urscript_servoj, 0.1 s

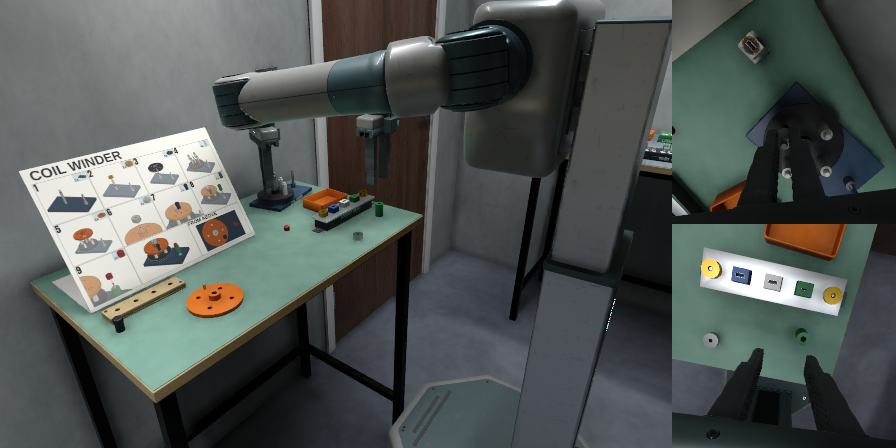R joints 78 17 -86 129 -99 98 -69, 394 -9 125, 0 0 -100, 1 -100 0, 48. L joints 81 17 -89 71 -97 85 -63, 712 82 77, 0 0 -100, 89 -46 0, 12. Torso joints 775. Base. Camera -195 936 514, 55 -71 -43, -80 -60 -3
servoj([1.3589, 0.2931, -1.4971, 2.2593, -1.7293, 1.7090, -1.2061]) # right
rq_move(159) # right
servoj([1.4220, 0.3019, -1.5595, 1.2425, -1.6954, 1.4900, -1.1066]) # left
rq_move(231) # left
set_torso([0.775])
set_base([0.000, 0.000, 0.0000])

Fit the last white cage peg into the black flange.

servoj([1.4149, 0.2965, -1.5623, 1.2311, -1.6998, 1.4825, -1.1118]) # left
rq_move(255) # left
